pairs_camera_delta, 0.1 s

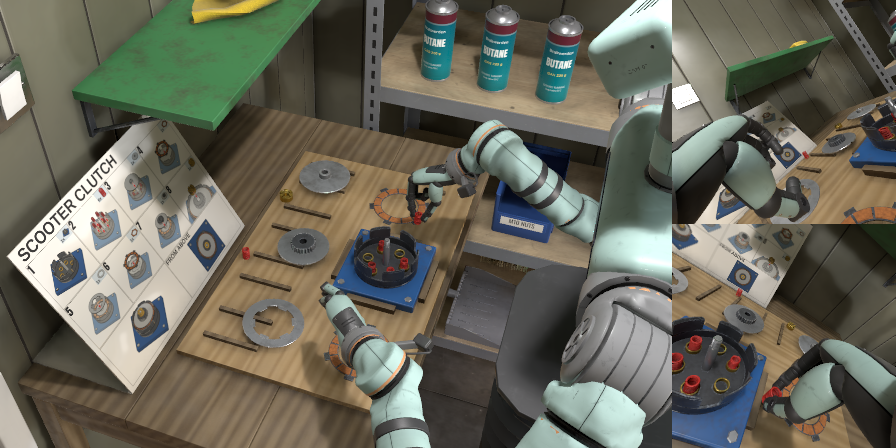R 150 -20 1404, -15 81 57, -82 -43 39, 4, tips 13 26 105, 14 48 106, 6 38 53. L 2 139 1213, -15 12 98, 55 84 -2, 19, tips 14 -18 90, 14 -62 91, 5 -37 63. Base. Camera 1043, 0 -73 -68

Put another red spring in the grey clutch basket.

R: position x=-24 y=+18 z=-26 rotation rx=-0.2 ry=+0.4 rz=+0.5 grip=-4 thumb thumb_x=+1 thumb_y=+9 thumb_z=-2 index index_x=+1 index_y=-10 index_z=-3 middle middle_x=+0 middle_y=+0 middle_z=+0 | L: position x=+0 y=+0 z=+0 grip=+1 thumb thumb_x=+0 thumb_y=+1 thumb_z=+0 index index_x=+0 index_y=+0 index_z=+0 middle middle_x=-1 middle_y=+0 middle_z=+0 | base forward=+0 left=+0 turn_left=+0.0
